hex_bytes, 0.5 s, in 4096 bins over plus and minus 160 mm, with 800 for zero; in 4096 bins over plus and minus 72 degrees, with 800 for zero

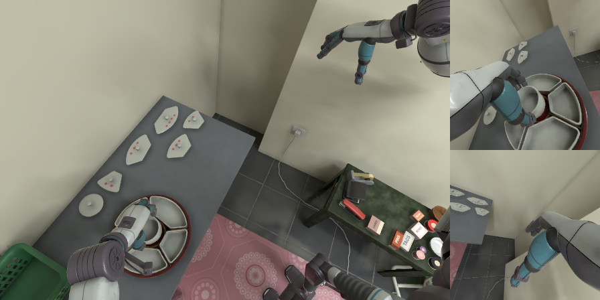R 396 490 587, 0 100 0, -64 0 77, 119, tips 21 -14 152, 30 130 154, 6 130 155. L -199 787 143, 0 100 0, -8 0 -100, 77, tips 22 -10 153, 34 -107 154, 9 -107 154. Base. Camera 898, 6 87 48, 100 -7 0

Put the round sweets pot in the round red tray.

8008008008008008000008008008008008008008008008008008078D57F980D8007AA800800800800800800800800800800800800
